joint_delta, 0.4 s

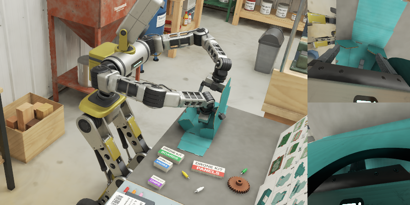R joints 96 13 -110 76 -60 50 -133, 491 60 16, -2 49 -87, 6 -87 -49, 0. L joints 106 37 -107 89 -66 84 -39, 461 154 83, -14 -12 -98, 99 4 -15, 109. Torso joints 344. Base. Camera 842 -1420 1020, -34 78 -53, 89 45 9

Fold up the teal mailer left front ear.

R488492495487498501494505 L498523490562460459536499 T499 B500500500
